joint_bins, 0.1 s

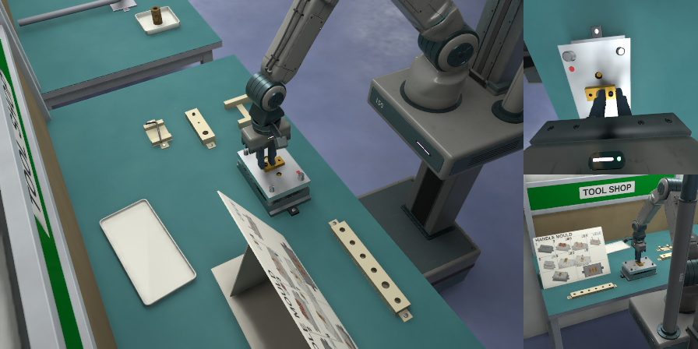R joints 10 39 12 107 -13 36 -83, 556 0 94, 0 0 -100, 100 6 0, 18. Torso joints 556. Base. Camera 885 725 943, -26 -61 -75, -91 41 -1

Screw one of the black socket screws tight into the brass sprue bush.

136 130 139 128 117 130 95 42 128 128 128 128
